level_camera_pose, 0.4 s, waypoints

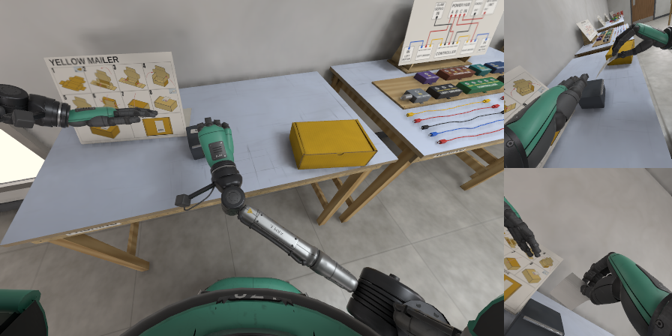R -125 350 386, -28 41 87, -14 -91 39, 0, tips 16 42 124, 21 53 124, 4 51 125, -12 46 121, -28 50 109. L -350 386 383, 39 92 -9, -70 23 -68, 30, tips 56 -104 74, 27 -144 97, 5 -153 102, -17 -141 102, -40 -123 85. Base. Head 1 48. Camera 1326, 0 80 60, 100 0 0
R469587347472541587486409539000t500500500i500500500m500500500r500500500l500500500 L413596346539592491430523432030t500500500i500500500m500500500r500500500l500500500 B500500500 E500500

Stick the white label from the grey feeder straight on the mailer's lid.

R469588347471541587487409539000t500513495i499493497m501493496 L413596346539592491430522432029i500501500r500497496 B544446426
